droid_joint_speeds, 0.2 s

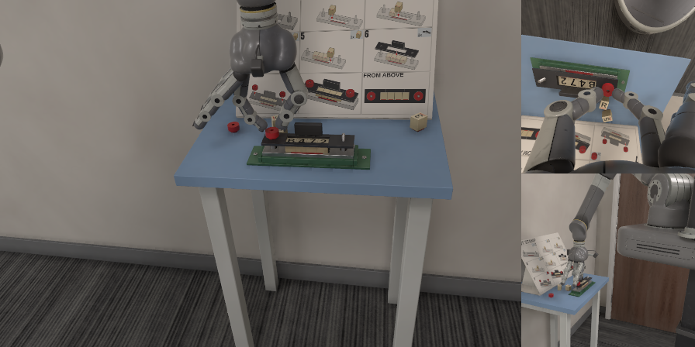R joints 36 57 21 106 -53 29 -96, 541 -162 84, 0 0 -100, -28 96 0, 14, tips 0 -21 176, 30 126 156, 0 17 179, -30 126 156. Torso joints 921. Base. Camera -114 -489 477, 72 40 -57, 42 -90 -11

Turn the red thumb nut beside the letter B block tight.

[0.25, 0.12, 0.31, -0.02, -0.55, 0.22, -1.77, 0.90, 0.000, 0.000, 0.000, 0.000, 0.000, 0.000, 0.000, 0.000, 0.000, 0.000, 0.000, 0.000, 0.000, 0.000, 0.000, 0.00]
